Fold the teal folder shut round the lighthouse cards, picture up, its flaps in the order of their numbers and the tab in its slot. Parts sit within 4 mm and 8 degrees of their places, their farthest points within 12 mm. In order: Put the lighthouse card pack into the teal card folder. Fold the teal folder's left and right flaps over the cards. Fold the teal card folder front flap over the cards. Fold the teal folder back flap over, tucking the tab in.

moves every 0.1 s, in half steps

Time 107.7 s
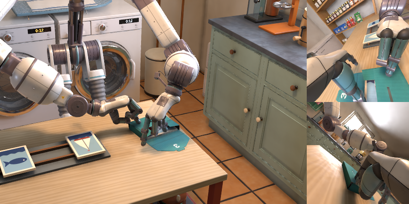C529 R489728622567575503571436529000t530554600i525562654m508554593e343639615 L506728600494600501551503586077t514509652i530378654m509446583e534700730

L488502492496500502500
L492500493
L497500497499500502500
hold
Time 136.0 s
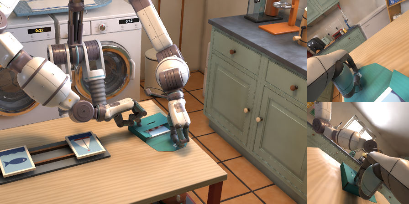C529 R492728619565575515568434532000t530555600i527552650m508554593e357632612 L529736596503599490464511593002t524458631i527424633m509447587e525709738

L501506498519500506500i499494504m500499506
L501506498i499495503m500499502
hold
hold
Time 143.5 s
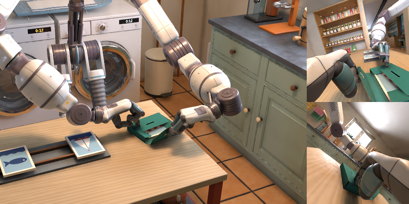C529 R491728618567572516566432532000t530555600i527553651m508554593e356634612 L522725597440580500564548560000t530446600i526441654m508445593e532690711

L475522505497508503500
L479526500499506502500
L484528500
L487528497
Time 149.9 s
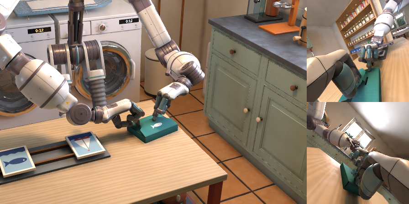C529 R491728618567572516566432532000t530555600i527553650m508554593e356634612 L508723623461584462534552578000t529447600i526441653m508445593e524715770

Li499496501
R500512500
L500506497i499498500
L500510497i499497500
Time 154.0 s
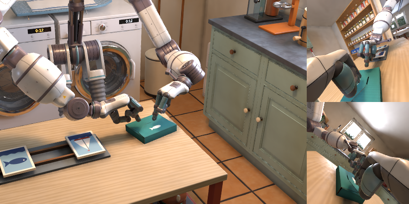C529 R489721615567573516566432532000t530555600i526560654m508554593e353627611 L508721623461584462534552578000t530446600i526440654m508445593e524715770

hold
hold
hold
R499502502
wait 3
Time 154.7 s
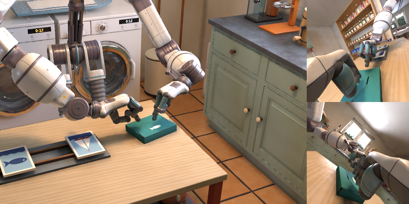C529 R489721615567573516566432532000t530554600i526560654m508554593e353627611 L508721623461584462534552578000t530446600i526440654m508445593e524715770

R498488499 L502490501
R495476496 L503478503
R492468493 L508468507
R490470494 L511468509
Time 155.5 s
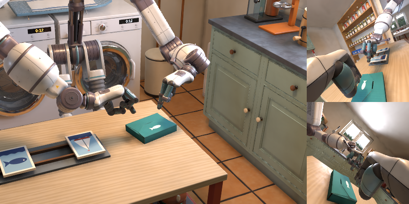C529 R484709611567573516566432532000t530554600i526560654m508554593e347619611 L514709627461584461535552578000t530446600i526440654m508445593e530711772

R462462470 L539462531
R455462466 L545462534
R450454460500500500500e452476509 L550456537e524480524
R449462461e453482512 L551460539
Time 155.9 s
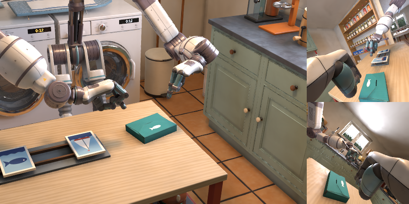C529 R474701604567573516566432532000t530554600i526560654m508554593e338614613 L523701634461584461534552578000t530446600i526440654m508445593e535708777

R465476473e469490508 L533476526
hold
hold
hold
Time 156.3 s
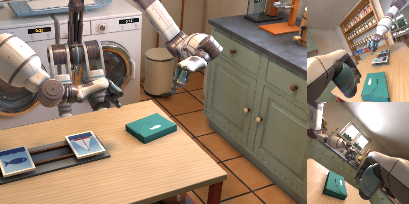C529 R471699601567573516566432532000t530554600i526560654m508554593e334613614 L526699636461584462535552578000t530446600i526440654m508445593e537706779

hold
hold
L499498502
L499498502
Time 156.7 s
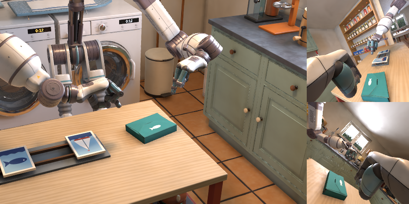C529 R471698601567573516566432532000t530554600i526560654m508554593e335613614 L526699637461584462535552578000t530446600i526440654m508445593e537706779

hold
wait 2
Lt500499505i499490503m500500505
Lt497509535i497468506m499497525
Lt494539552i500449503m498471550
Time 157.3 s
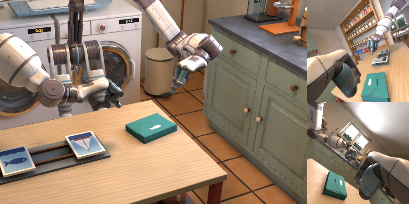C529 R471699601567573516566432532000t530554600i526560654m508554593e335613614 L526699637461584462535552578000t529445610i524429657m508446601e537706779

Lt493561544i503443497m498442553
Lt495559519i503462495m499431534
Lt498533502i505479496m499451512
Lt499513498m500476501
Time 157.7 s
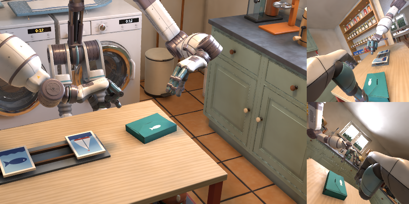C529 R471699601567573516566432532000t530554600i526560654m508554593e335613614 L526699637461584462535552578112t522509653i527373654m506378655e537706779

Lt500505499
hold
Rt500501505i499507502m500500503 Lm500499500
Rt498494529i498525505m499504521
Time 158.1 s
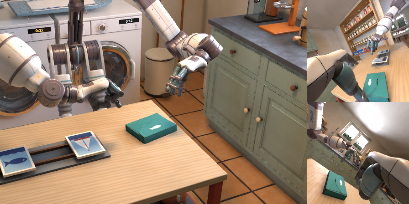C529 R471699601567573516566432532000t529555602i525563655m508554595e335613614 L526699637461584462535552578119t522513652i530371654m506370655e537706779

Rt495469550i500551504m498527549
Rt493440546i502555500m498557555
Rt494439523i504540497m499569537
Rt497463504i505524495m499550513
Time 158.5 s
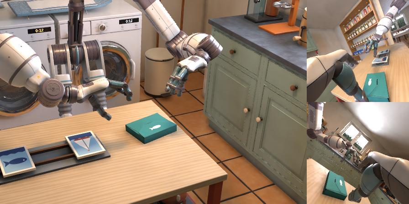C529 R471699601567573516566432532101t522496654i527619657m506615655e335613614 L526699637461584462535552578119t522513652i530371654m506370655e537706779

Rt499485498i503513497m500524501
Rt500494499m500508500
Rt500496499
hold
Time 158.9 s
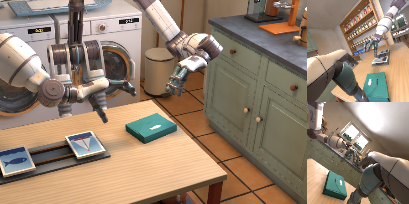C529 R471699601567573516566432532119t522487652i530629653m506630655e335613614 L526699637461584462535552578119t522513652i530371654m506370655e537706779

hold
hold
hold
hold
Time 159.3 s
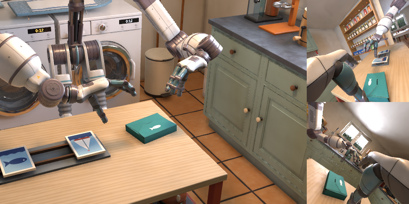C529 R471699601567573516566432532119t522486652i530630653m506630655e335613614 L526699637461584462535552578119t522513652i530371654m506370655e537706779

hold
hold
hold
hold
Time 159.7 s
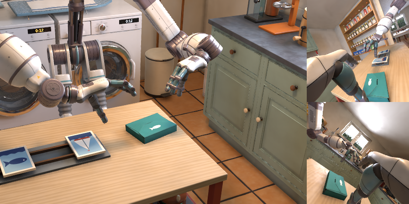C529 R471699601567573516566432532119t522486652i530630653m506630655e335613614 L526699637461584462535552578119t522513652i530371654m506370655e537706779

done
